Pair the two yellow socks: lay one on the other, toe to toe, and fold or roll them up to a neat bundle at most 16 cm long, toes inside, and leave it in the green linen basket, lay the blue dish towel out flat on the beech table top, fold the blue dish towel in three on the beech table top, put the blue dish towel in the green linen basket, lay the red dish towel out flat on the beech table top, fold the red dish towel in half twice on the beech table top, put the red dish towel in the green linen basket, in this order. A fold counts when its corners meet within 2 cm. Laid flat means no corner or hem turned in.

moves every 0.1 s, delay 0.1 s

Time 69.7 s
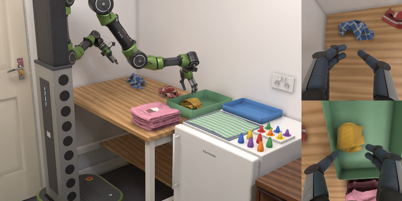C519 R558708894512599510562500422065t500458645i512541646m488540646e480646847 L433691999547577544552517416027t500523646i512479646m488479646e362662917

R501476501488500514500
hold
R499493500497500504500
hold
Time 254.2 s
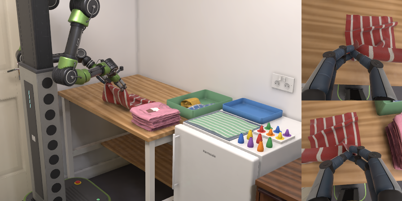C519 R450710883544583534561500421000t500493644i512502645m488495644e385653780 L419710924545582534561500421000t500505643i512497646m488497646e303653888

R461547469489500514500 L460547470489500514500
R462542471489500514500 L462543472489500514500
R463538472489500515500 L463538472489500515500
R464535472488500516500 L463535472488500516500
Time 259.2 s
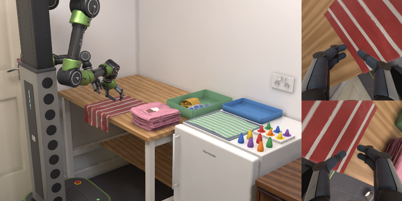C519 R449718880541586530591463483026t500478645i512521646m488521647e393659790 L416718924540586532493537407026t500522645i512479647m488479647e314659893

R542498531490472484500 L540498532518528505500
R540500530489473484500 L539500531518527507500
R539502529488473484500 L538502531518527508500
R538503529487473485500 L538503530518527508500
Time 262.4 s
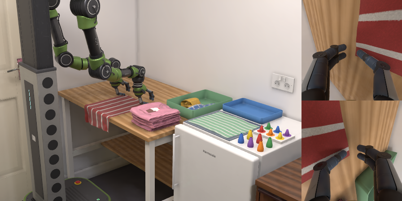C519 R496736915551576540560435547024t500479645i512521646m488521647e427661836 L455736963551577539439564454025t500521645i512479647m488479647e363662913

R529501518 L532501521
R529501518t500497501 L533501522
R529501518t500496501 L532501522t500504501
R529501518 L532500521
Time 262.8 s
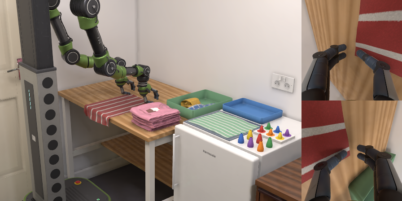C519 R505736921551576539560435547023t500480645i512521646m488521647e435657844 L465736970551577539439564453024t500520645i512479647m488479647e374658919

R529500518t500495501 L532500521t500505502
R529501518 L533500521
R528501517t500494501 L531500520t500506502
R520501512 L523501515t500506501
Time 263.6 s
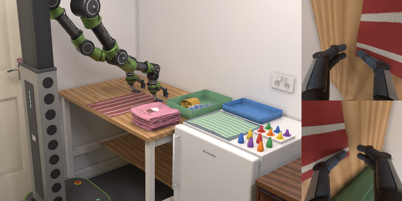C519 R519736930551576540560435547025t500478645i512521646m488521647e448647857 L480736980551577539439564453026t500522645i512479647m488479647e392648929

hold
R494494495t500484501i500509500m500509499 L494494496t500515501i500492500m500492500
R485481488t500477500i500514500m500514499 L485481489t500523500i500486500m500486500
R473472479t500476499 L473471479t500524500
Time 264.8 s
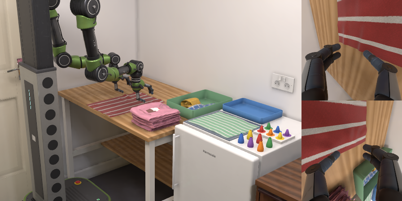C519 R487726906550577539561436547055t500463645i512535646m488535646e416664822 L449726956551577538439563453054t500537646i512465647m488465647e350664906

R441496455 L442496454
R441496455 L442496455499500501500
R442496455499500501500 L442497456
R443496456 L443497456
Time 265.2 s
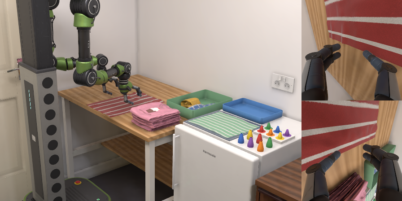C519 R468725892550577538561437547054t500463645i512535646m488535646e404663803 L430725941550578538439563452054t500536646i512465647m488465647e329663899

R443497456 L443497456
R443497456 L443496455
R442497455 L442496455
R442496455500500501500 L442497455
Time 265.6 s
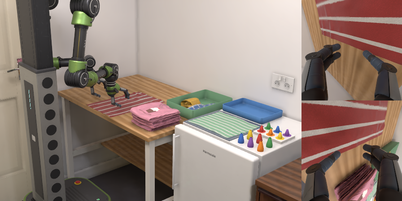C519 R450724878550578538562438548054t500463645i512535646m488535646e399658784 L412724927550578538438563452054t500536646i512465647m488465647e308657898

R442496456 L443497456499500501500
R449497460 L449498461
R466498472 L465498474
L481499487
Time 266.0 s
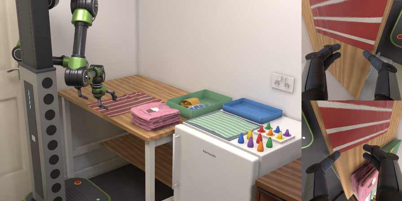C519 R431722864550578538562438548054t500463645i512535646m488535646e408650766 L394723913549578538438562452054t500536646i512465647m488465647e293649911

R494500495
hold
hold
hold
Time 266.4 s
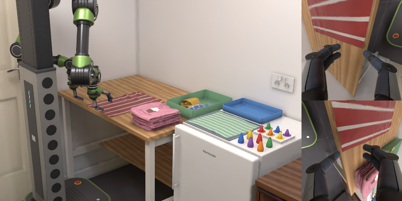C519 R429722862549579538562438548054t500463645i512535646m488535646e411649765 L391723911549579538438562452054t500536646i512465647m488465647e292648913

R503517500499500501500t500501500i500499500m500499500 L502517498499500501500t500498500i500502500m500502500
R505534500498500502500t500503500i500498500m500498500 L505533496499500502500t500497499i500503499
R507545500498500503500t500511498i500491499m500492499 L506544495498500502500t500491498i500508498m500507498
R506545500498500503500t500504500i500497500m500497500 L506544495498501502500t500497499i500503499m500503499
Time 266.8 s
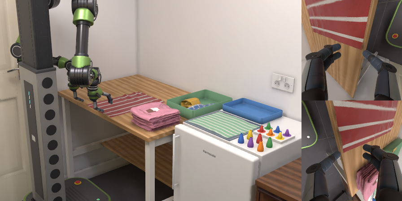C519 R430729862548580537563439549052t500465645i512534646m488534646e408651768 L392729910548579537437561451051t500534645i512467647m488467647e296650913

R504536500t500512498i500490499m500490499 L503535497t500500501i500500501m500501500
R502527499t500496502i500503501m500502501 L502526498i500497501m500498501
R501520499t500496501 L500520499500500501500
R500516499 L500516499t500501500
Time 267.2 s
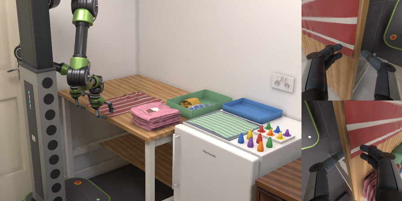C519 R431741861547581536564441549043t500470645i512530647m488530646e405653771 L393741909547581536436559451048t500533646i512468647m488468647e300653912

R500511500 L500511500
R500506500 L500506500
hold
hold
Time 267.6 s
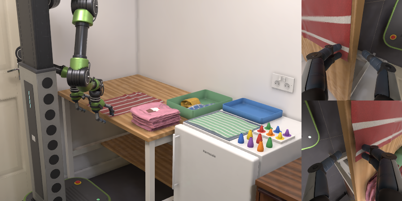C519 R431744861547581536564441549048t500467645i512533647m488532647e405653772 L393744909547581536436559451049t500533645i512467647m488468647e301653912

hold
L500502500
R500501500 L500503500
hold
hold
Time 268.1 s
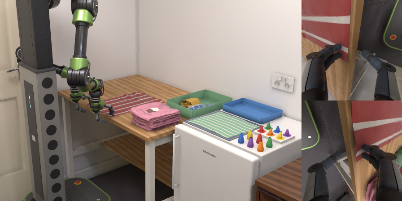C519 R431744861547581536564441549048t500467645i512533647m488533647e405653772 L393744909547581536436559451050t500533645i512467647m488467647e301653912

R500501500
Li500501500
Ri500499499
hold
hold
Lm500502500
hold
hold
R500502500 Li500502500
Ri500499500 Lm500503500
Rm500498500
Ri500499501
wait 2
R500501500500500500500t500505500i500495500m500495500 L499502500500500500500t500495500i500506500m500506500
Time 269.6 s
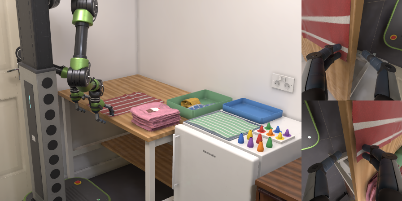C519 R431744861547581536564441549049t500467645i512533647m488534647e406653772 L393744909547580536436559451049t500533645i512467647m488467647e301653912

R500501500501499499500 L498501499501500499500i500505500m500505500
R499501499502499498500t500505500i500494500 L497501499502500498500t500495500i500505500
R498501498502500497500t500505500m500495500 L496501498502500497500t500495500i500506500m500501500
R497501497502500496500t500505500i500494500m500495500 L496501498502500497500t500495500
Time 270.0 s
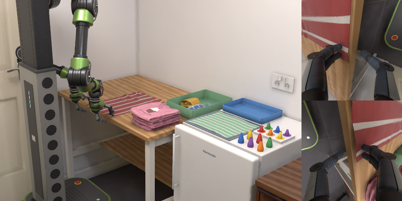C519 R431744861548579538562439548042t500472645i512531647m488532647e407653771 L393744909549579538438562452042t500528645i512469647m488468647e301653915

R497500497503500496500t500505500i500494499m500495500 L496500498503500496500t500495500i500506500m500499500
R497500497503500496500t500505500i500494499m500494499 L496500498503500496500t500495500i500507499
R497500497503500496500t500505500i500493499 L496500497503500496500t500495500i500507499
R497500497503500496500t500505500m500494500 L496500497503500496500t500495500i500507499
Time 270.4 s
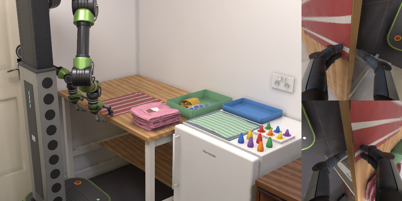C519 R430744861552575540559434546032t500478645i512527647m488528646e412652769 L392744908552575540441566454035t500522645i512473647m488468647e300652920

R497500497503500496500t500505500i500495500 L496499498503500496500t500495500
R497499497503500496500t500505500i500495500m500495500 L497499498503500496500t500495500i500506500
R497499497503500496500t500505500i500495500m500494500 L497499498503500496500t500495500i500506500
R496499497504500496500t500505500i500494500m500494500 L497499497503500496500t500495500i500506500
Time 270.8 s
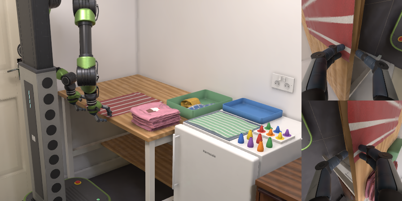C519 R429743860556571543556430544022t500484645i512523647m488524647e418651768 L391743907556571543444570456027t500516645i512476647m488467647e302651926

R496499497504500496500t500505500i500494500m500494500 L497498497503500495500t500495500i500507499
R496499497503500496500t500505500i500494499m500494499 L496498497503500495500t500495500i500507499
R496498497503500496500t500505500i500493499m500493499 L496498497504500496500t500495500i500507499
R497498498503500496500t500505500i500493499m500493499 L497499497503500497500t500495500i500506500
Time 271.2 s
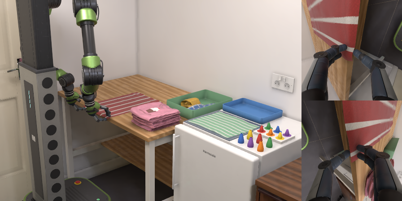C519 R428743859559567545553426541011t500490645i512518647m488519647e426650769 L389743907559567545447575459019t500511645i512482647m488467647e305651933

R499499499t500505500 L499501498t500495500i500506500
R500501500t500505500i500495500m500495500 Lt500495500i500506500
Rt500505500i500495500m500495500 L500501500t500495500i500505499
Rt500505500i500494500m500494500 Lt500494500i500503499
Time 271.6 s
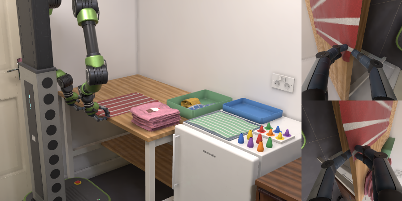C519 R428742859561564547551423539003t500495646i512515647m488516647e429650770 L389743906560565547449576460015t500507646i512482648m488467647e307651935

Ri500498499m500496499 Lt500492496i500510496m500506499
Rt500513493i500488495m500488495 Lt500480488i500521492m500517496
Rt500525484i500477490m500478490 Lt500471479i500531486m500526492
Rt500532476i500470485m500471485 L500501500500500500500t500475482i500530486m500523493
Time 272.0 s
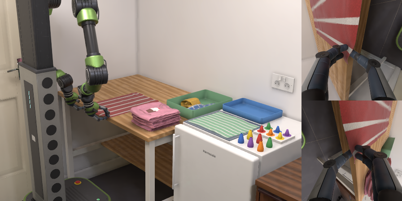C519 R428742859561564547551423539000t500499645i512516647m488514646e429650770 L389742906560565546449576460000t500494640i512485647m488481643e307651935

Rt500530478 Lt500483488i500528487m500515495
Rm500473488 Lt500483488
Rt500527480m500474488 Lt500482487i500529487m500514496
Lt500481486m500514495
Li500529486
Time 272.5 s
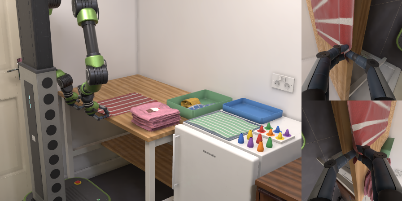C519 R427742860561564547551423539000t500502643i512514646m488512645e429650770 L389742906561564546449577460000t500494640i512486647m488482644e307651935

Ri500472487 Lm500514495
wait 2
R512484506499500500500 L510482510501500500500
R523465514500500499500 L522463519502500499500
R532447522501500497500t500524483i500475488m500476489 L531446526502500498500
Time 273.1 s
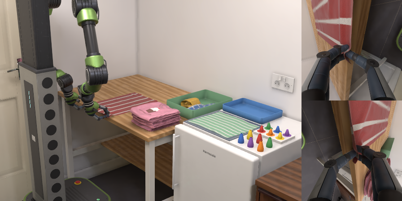C519 R428740860560565547551424539000t500501643i512510646m488511646e425650767 L391740907561564546449577461000t500494640i512487646m488483644e303650931

R536441525502500497500 L533439529503500497500m500514495
R537438526502500496500i500477488 L534436530503500497500i500528487
R537437526502501496500t500525482i500476487m500476488 L535436531504500497500
R538437526502501496500t500526481m500475488 L536436531504499497500
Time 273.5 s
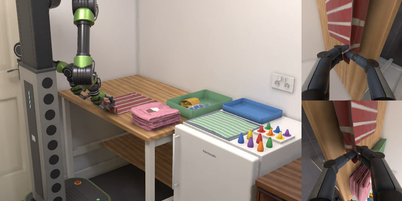C519 R439721868562562549549421538000t500502643i512510646m488511646e407650766 L402721915563561547451579462000t500494640i512487647m488483644e295650915

R538437526502501496500 L536436531504499497500t500480486i500528486
R538437526503500496500 L536436531504499496500
R538437527503500495500 L536436531504500496500
R539439528505500493500 L537438532505500494500m500515494
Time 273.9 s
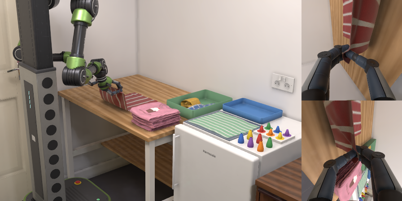C519 R451701877564558550546419536000t500502643i512510646m488511646e398654774 L414701925565558550454582465000t500494640i512487647m488483644e301654904

R541440530506501491500 L538439533507499492500t500480485i500529486
R542441531507501490500 L539441534508499490500
R543441531508501489500 L540441534509499490500
R543442531508500489500 L540441534509500489500
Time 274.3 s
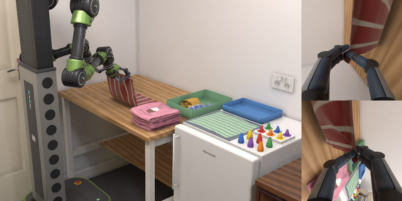C519 R463682887569549554539413530000t500502643i512510646m488511646e399659787 L427681935570548553461587471000t500494640i512487647m488483644e313659900

R543442531508500489500 L540441534509500489500
R542441531508500489500 L540441534508499489500
R541441531508501489500 L539441533508499489500
R538441528508501489500 L536441530508499490500
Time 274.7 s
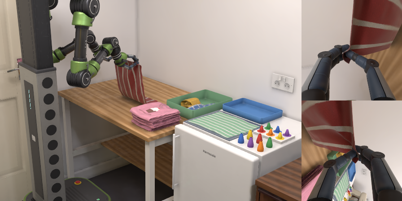C519 R477664898573536557528407523000t500502643i512510646m488511646e404663803 L440663945574535557472594479000t500494640i512487647m488483644e330663900

R533442524507501490500 L530442526508500491500
R524444516506500492500 L521443519506500492500
R516446510505500494500 L513446512505500494500
R511450507504500495500 L508450508504499495500
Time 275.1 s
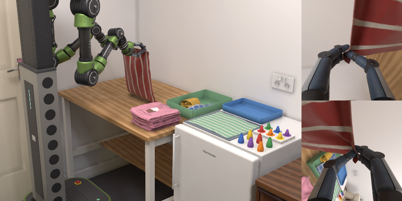C519 R487646906577525559519403516000t500502643i512510646m488511646e411664816 L450645953577524559481597486000t500494640i512487647m488483644e344664904

R511458507 L509458508
R515480510500500499500 L513480512501499499500
R520504513498501502500 L518504516499500502500
R524524516497501504500 L522524519497500504500
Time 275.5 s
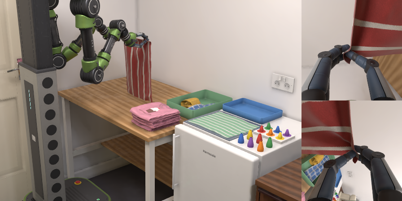C519 R491635909577521560517402514000t500502643i512510646m488511646e417664825 L454634956578520560484598488000t500494640i512487647m488483644e354664907

R527534519496500505500 L525534522495500506500
R531540522495500507500 L528540524494500507500
R534545524493500508500 L532545527494500508500
R537548525493500509500 L534548529493500509500
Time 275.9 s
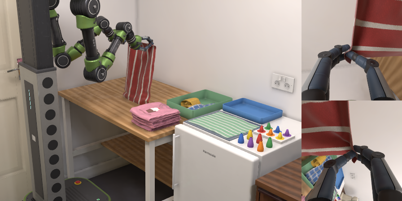C519 R501648917575530558524405519000t500502643i512510646m488511646e421663830 L464647964576530558476595482000t500494640i512487647m488483644e360663910

R538550526493500509500 L535550530493500510500
R538550526493500510500 L535550530492499510500
R537550526492500510500 L535550529492499510500
R537550526492500510500 L535549529492500510500
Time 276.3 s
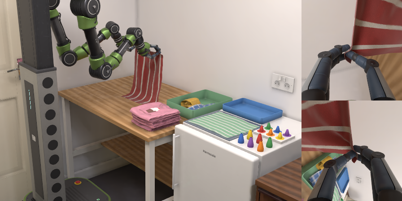C519 R511662925572541556532409526000t500502643i512510646m488511646e429660838 L475661972572541556467591476000t500494640i512487647m488483644e370660915

R537550526492500510500 L535549530493500509500
R538550526493500510500 L535549530493500509500
R537549525493500509500 L534550529493500509500
R533550522493501509500t500525482 L529550525493500510500
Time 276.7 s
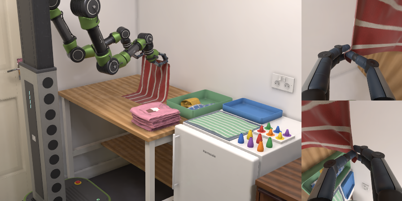C519 R523679934567553552542415533000t500502642i512510646m488511646e439654848 L487678981568552552458585469000t500494640i512487647m488483644e382654922

R524550515493501509500 L521551519493500509500
R506548501494500507500 L502548505494500507500
R487544486496500505500 L484545491496500505500
R473541476497500504500 L470541480497499504500
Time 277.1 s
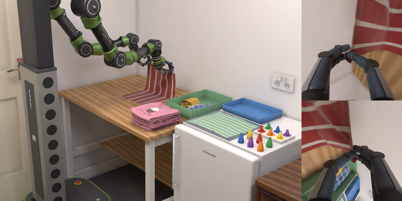C519 R529697938561563547550423539000t500502642i512510646m488511646e445650853 L492696985562563547450578462000t500494640i512487647m488483644e388651926

R467540471498500503500 L464540475498499503500
R466540470498500503500 L462540474498499503500
R466541470498500503500 L463541475498500503500
R467541471498500503500 L464542475497500503500
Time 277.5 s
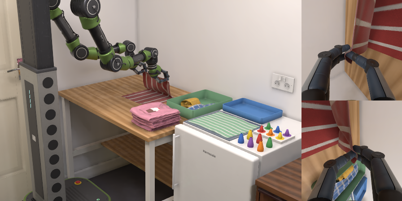C519 R519709930559566546552425541000t500502642i512510646m488511646e437656846 L482707978560565546448576461000t500494640i512488647m488483644e379656920

R466542470498501503500 L464542475497500503500
R466541470498501503500 L463541474498500503500
R467538471498500502500 L464539475498500503500
R476527478498500502500 L472528482
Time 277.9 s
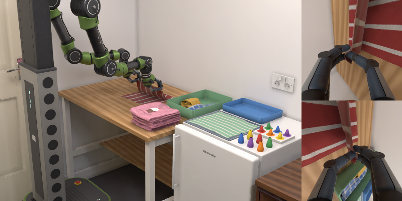C519 R508722922557569544555428542000t500502642i512510646m488511646e429660838 L472721969558569544445573459000t500494640i512488647m488483644e369660915

R487515486
hold
hold
R501501498
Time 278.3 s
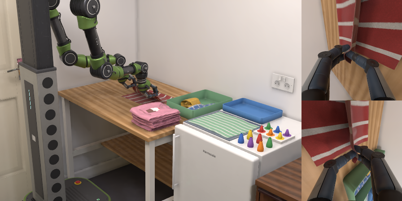C519 R503727918556570544555429543000t500502642i512510646m488511646e427661835 L467726966557570544444572458000t500494640i512488647m488484644e367661914

hold
hold
hold
R495503493501500499500 L491504496501499499500
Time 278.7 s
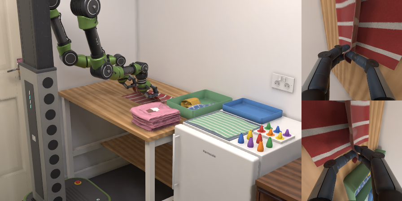C519 R503728918556570543555429544000t500502642i512510646m488511646e427661835 L467727966557570544444572458000t500494640i512488647m488484644e367661914

R490507489502499498500 L484508491501498498500
R485510486502499497500 L478512486502497498500
R484510484502498497500 L476512484502497497500
R483511484502498497500 L476512484502497497500
